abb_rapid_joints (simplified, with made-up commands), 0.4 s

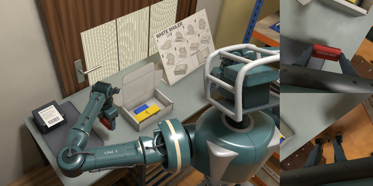R joints 119 50 -112 119 -68 71 -115, 384 -148 137, 0 20 -98, -1 -98 -20, 35. L joints 111 90 -104 123 94 -96 -27, 333 394 110, 2 0 -100, -87 -50 -2, 69. Torso joints 395. Base. Camera -421 446 1059, 67 -18 -72, -25 -97 1
T_ROB_R: MoveAbsJ [118.6,49.5,-111.5,119.3,-68.3,71.5,-115.5], v10, fine, tool0;
T_ROB_R: g_MoveTo 35.2;
T_ROB_L: MoveAbsJ [111.3,90.3,-103.5,122.9,93.6,-95.6,-27.3], v10, fine, tool0;
T_ROB_L: g_MoveTo 69.3;
Set_torso [394.6];
Set_base [0.0,0.0,0.0];

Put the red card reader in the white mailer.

T_ROB_R: MoveAbsJ [118.5,49.6,-111.3,119.3,-68.4,71.7,-115.4], v10, fine, tool0;
T_ROB_L: MoveAbsJ [115.5,75.4,-109.7,129.3,97.8,-89.1,-10.5], v300, fine, tool0;
T_ROB_L: g_MoveTo 66.4;
